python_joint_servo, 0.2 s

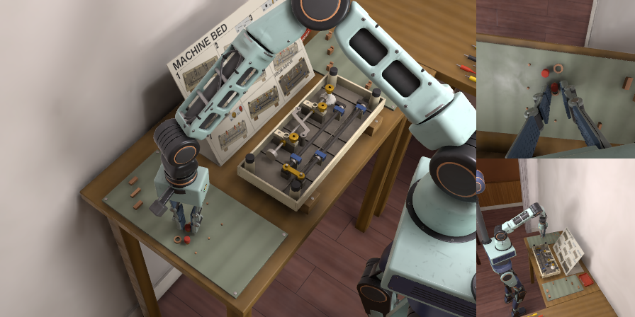R joints 18 57 45 100 -54 47 136, 522 126 29, 1 0 -100, 99 14 1, 21. Torso joints 441. Base. Camera 160 663 1093, 25 -56 -79, -92 -40 -1
arm.servo_j([0.317, 0.997, 0.784, 1.747, -0.948, 0.817, 2.367])
arm.gripper.move(0.021)
torso.move(0.441)
base.move(0.000, 0.000, 0.000)

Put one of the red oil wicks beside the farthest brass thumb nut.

arm.gripper.move(0.000)
